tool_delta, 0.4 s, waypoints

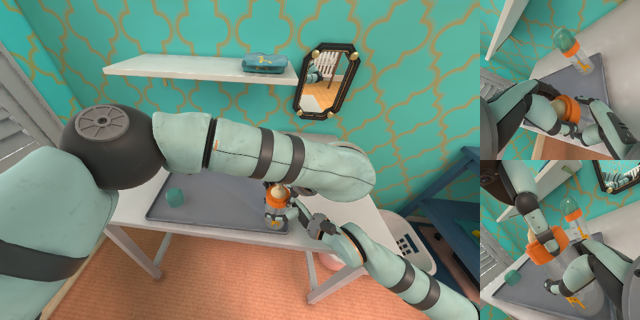R 88 408 268, -96 26 9, 10 0 100, 34, tips 14 14 103, 19 60 104, 4 60 104. L 110 349 266, 0 100 0, 55 0 -84, 51, tips 13 -9 105, 18 -72 106, 3 -73 105. Camera 489, 1 66 75, 100 -2 0

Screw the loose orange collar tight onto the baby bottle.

R499500498500504501485t504536489i498476493m500486494 L502503502500500569486t499490499i500509500m501506500
